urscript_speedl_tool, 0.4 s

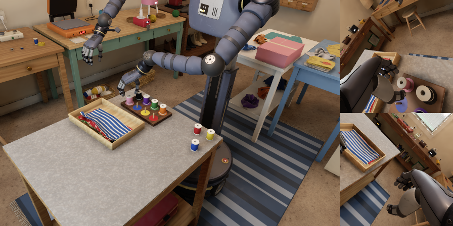R -364 573 1218, -4 100 -8, -46 -9 -88, 52, tips 15 13 124, 21 80 125, 3 80 126, -13 80 122, -27 83 109. L -161 659 1063, -1 100 0, 99 1 13, 47, tips 15 -16 124, 21 -77 125, 4 -78 126, -13 -78 122, -28 -80 109. Base. Camera 1525, 4 59 81, 100 -7 0

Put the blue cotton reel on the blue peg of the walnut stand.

speedl(in_tool([0.000, 0.000, 0.000, 0.00, 0.00, 0.00]), a=5) # right
rq_move(117) # right
set_thumb([0.000, 0.000, 0.000]) # right
set_index([0.000, 0.000, 0.000]) # right
set_middle([0.000, 0.000, 0.000]) # right
set_ring([0.000, 0.000, 0.000]) # right
set_little([0.000, 0.000, 0.000]) # right
speedl(in_tool([-0.075, 0.065, -0.051, -0.01, 0.00, -0.04]), a=5) # left
rq_move(130) # left
set_thumb([0.000, 0.000, 0.000]) # left
set_index([0.000, 0.000, 0.000]) # left
set_middle([0.000, 0.000, 0.000]) # left
set_ring([0.000, 0.000, 0.000]) # left
set_little([0.000, 0.000, 0.000]) # left
set_base([0.000, 0.000, 0.000])
